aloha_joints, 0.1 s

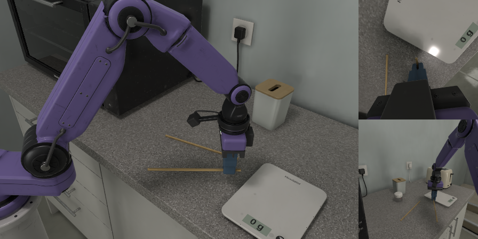R joints 50 -19 31 104 -1 43 20, 415 -305 58, 2 -2 -100, -77 -64 0, 4. Camera -85 -583 596, 61 54 -58, 66 -75 1
[0.876, -0.328, 0.539, 1.822, -0.009, 0.750, 0.342, 0.05]

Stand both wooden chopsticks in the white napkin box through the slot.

[0.852, -0.316, 0.442, 1.779, -0.060, 0.802, 0.377, 0.00]
